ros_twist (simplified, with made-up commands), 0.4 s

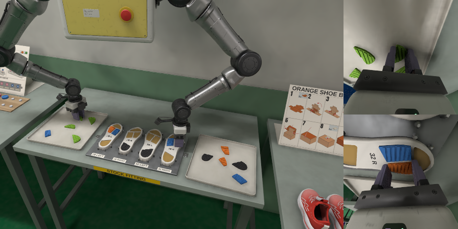R -25 -266 42, 0 0 -100, 100 5 0, 50. L 172 269 20, 0 0 -100, 88 -47 0, 25. Base. Camera -895 -210 767, 83 -2 -55, 1 -100 5

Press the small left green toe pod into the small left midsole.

right_twist: {linear: {x: 0.000, y: 0.000, z: 0.023}, angular: {x: 0.00, y: 0.00, z: 0.00}}
right_gripper: {position: 0.065}
left_twist: {linear: {x: 0.000, y: 0.000, z: 0.000}, angular: {x: 0.00, y: 0.00, z: 0.00}}
left_gripper: {position: 0.012}
cmd_vel: {linear: {x: 0.000, y: 0.000}, angular: {z: 0.000}}
